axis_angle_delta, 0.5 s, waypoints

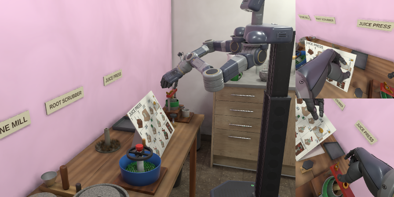R 544 -122 246, 17 7 -98, 91 37 19, 38, tips 15 12 125, 15 85 126, 7 43 74, -10 40 66, -21 39 60. L 550 74 304, 29 -46 -84, -85 -53 0, 15, tips 15 -26 125, 15 -68 126, 6 -44 74, -10 -40 66, -21 -39 60. Base. Camera 400 1637 725, 16 -94 -30, -99 -16 -4

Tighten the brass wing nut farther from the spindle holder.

right position: 0.2 0.4 -0.2; rotation: -0.12 0.20 0.97 20.1; gripper: 1.3; thumb: 0.0 1.7 0.0; index: 0.0 -1.7 0.0; middle: 0.0 0.0 0.0; ring: 0.0 0.0 0.0; little: 0.0 0.0 0.0
left position: 0.0 0.0 0.0; gripper: 1.5; thumb: 0.0 0.1 0.0; index: 0.0 0.0 0.0; middle: 0.0 0.0 -0.1; ring: 0.0 -0.1 -0.1; little: 0.0 0.0 0.0
base: 0.0 0.0 0.0
